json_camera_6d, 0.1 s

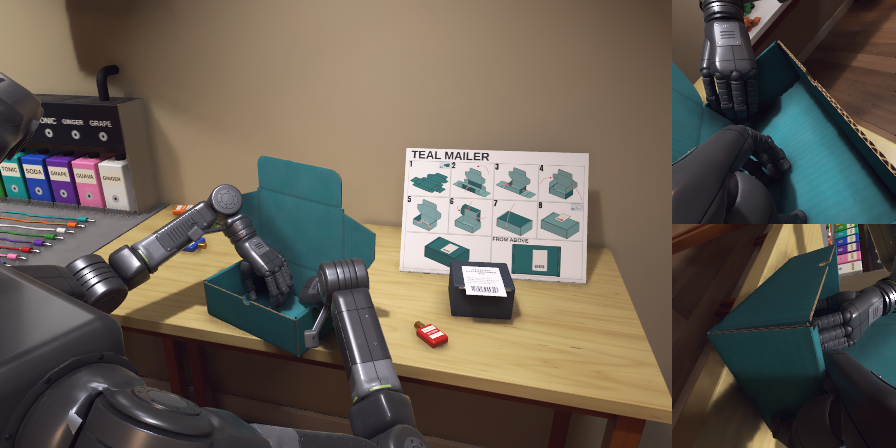R -6 181 1029, 38 52 77, -81 -22 55, 6, tips 14 37 123, 21 57 124, 4 58 124, -12 60 121, -28 59 109. L -154 162 1108, 3 92 40, -82 -21 53, 43, tips 15 -18 124, 21 -75 125, 5 -75 125, -13 -76 122, -27 -77 109. Base. Camera 608, -2 -92 -40
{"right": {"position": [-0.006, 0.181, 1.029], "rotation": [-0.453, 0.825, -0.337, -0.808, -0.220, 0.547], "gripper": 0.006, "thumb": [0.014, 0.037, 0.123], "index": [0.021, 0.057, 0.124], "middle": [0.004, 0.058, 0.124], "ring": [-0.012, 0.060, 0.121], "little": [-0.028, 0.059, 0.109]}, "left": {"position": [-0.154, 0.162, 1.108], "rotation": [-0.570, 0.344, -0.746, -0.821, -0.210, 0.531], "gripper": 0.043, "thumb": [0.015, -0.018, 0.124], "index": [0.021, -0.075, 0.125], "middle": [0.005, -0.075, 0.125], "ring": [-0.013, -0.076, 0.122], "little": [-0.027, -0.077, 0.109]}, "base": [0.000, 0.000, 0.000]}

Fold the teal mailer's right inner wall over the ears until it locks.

{"right": {"position": [-0.005, 0.186, 1.034], "rotation": [-0.438, 0.844, -0.309, -0.808, -0.219, 0.547], "gripper": 0.000, "thumb": [0.014, 0.042, 0.122], "index": [0.021, 0.056, 0.124], "middle": [0.004, 0.056, 0.123], "ring": [-0.012, 0.059, 0.121], "little": [-0.028, 0.059, 0.109]}, "left": {"position": [-0.155, 0.172, 1.112], "rotation": [-0.571, 0.337, -0.748, -0.820, -0.198, 0.537], "gripper": 0.042, "thumb": [0.013, -0.018, 0.125], "index": [0.021, -0.075, 0.125], "middle": [0.005, -0.075, 0.125], "ring": [-0.013, -0.076, 0.122], "little": [-0.027, -0.077, 0.109]}, "base": [0.000, 0.000, 0.000]}
